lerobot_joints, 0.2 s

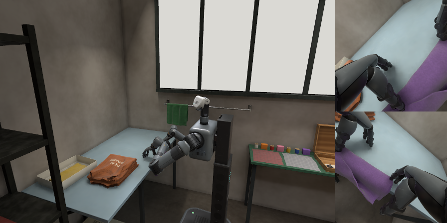R joints 2 14 -13 128 10 -98 17, 475 -205 837, -15 3 -99, 99 8 -15, 80, tips 16 -2 124, 28 94 124, 6 95 125, -17 95 121. L joints 44 34 -65 110 20 -79 69, 544 -13 821, 1 0 -100, -98 18 -1, 96, tips 17 14 122, 29 -101 125, 6 -101 125, -17 -101 121. Torso joints 599. Base. Camera -263 1351 1680, 40 -88 -26, -91 -42 -1
{"right_j1.pos": 1.9, "right_j2.pos": 14.4, "right_j3.pos": -12.7, "right_j4.pos": 128.3, "right_j5.pos": 10.3, "right_j6.pos": -97.7, "right_j7.pos": 17.3, "right_grip.pos": 83, "right_thumb_x.pos": 16.3, "right_thumb_y.pos": -1.6, "right_thumb_z.pos": 123.7, "right_index_x.pos": 27.9, "right_index_y.pos": 94.2, "right_index_z.pos": 124.4, "right_middle_x.pos": 5.6, "right_middle_y.pos": 95.0, "right_middle_z.pos": 124.6, "right_ring_x.pos": -16.9, "right_ring_y.pos": 94.7, "right_ring_z.pos": 121.0, "left_j1.pos": 44.3, "left_j2.pos": 34.2, "left_j3.pos": -64.7, "left_j4.pos": 110.1, "left_j5.pos": 19.6, "left_j6.pos": -78.5, "left_j7.pos": 69.1, "left_grip.pos": 100, "left_thumb_x.pos": 16.9, "left_thumb_y.pos": 13.6, "left_thumb_z.pos": 121.5, "left_index_x.pos": 28.5, "left_index_y.pos": -101.0, "left_index_z.pos": 125.1, "left_middle_x.pos": 5.6, "left_middle_y.pos": -101.3, "left_middle_z.pos": 125.0, "left_ring_x.pos": -17.5, "left_ring_y.pos": -101.4, "left_ring_z.pos": 120.9, "t1.pos": 599.2, "forward.pos": 0.0, "left.pos": 0.0, "turn_left.pos": 0.0}

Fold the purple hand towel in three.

{"right_j1.pos": 2.0, "right_j2.pos": 14.4, "right_j3.pos": -12.7, "right_j4.pos": 128.2, "right_j5.pos": 10.3, "right_j6.pos": -97.7, "right_j7.pos": 17.3, "right_grip.pos": 83, "right_thumb_x.pos": 16.4, "right_thumb_y.pos": -1.5, "right_thumb_z.pos": 123.7, "right_index_x.pos": 28.1, "right_index_y.pos": 94.4, "right_index_z.pos": 124.4, "right_middle_x.pos": 5.6, "right_middle_y.pos": 95.1, "right_middle_z.pos": 124.6, "right_ring_x.pos": -17.1, "right_ring_y.pos": 94.7, "right_ring_z.pos": 120.9, "left_j1.pos": 44.0, "left_j2.pos": 34.3, "left_j3.pos": -65.0, "left_j4.pos": 110.6, "left_j5.pos": 19.0, "left_j6.pos": -78.6, "left_j7.pos": 69.4, "left_grip.pos": 100, "left_thumb_x.pos": 16.9, "left_thumb_y.pos": 16.6, "left_thumb_z.pos": 119.5, "left_index_x.pos": 29.5, "left_index_y.pos": -106.0, "left_index_z.pos": 124.1, "left_middle_x.pos": 5.6, "left_middle_y.pos": -107.3, "left_middle_z.pos": 125.0, "left_ring_x.pos": -18.5, "left_ring_y.pos": -107.4, "left_ring_z.pos": 120.9, "t1.pos": 599.1, "forward.pos": 0.0, "left.pos": 0.0, "turn_left.pos": 0.0}
